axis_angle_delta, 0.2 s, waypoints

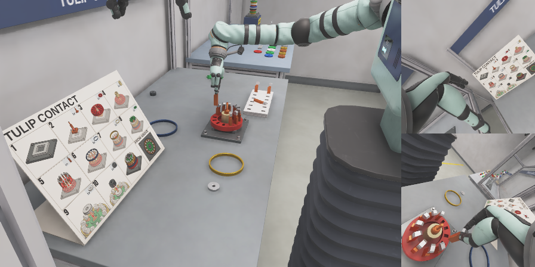R 504 -277 156, -1 1 -100, -2 100 1, 0, tips 13 31 104, 13 48 105, 6 37 53. L 467 278 500, 0 0 -100, -99 -14 0, 81, tips 13 10 103, 18 -89 104, 3 -89 105. Base. Camera 266 685 563, 25 -82 -51, -95 -30 1

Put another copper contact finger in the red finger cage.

right position: 0.2 0.2 -2.1; rotation: -0.66 -0.76 0.00 0.7; thumb: 0.1 0.8 -0.3; index: 0.1 -0.8 -0.3; middle: 0.0 0.0 0.0
left position: 0.0 0.0 0.0
base: 0.0 0.0 0.0
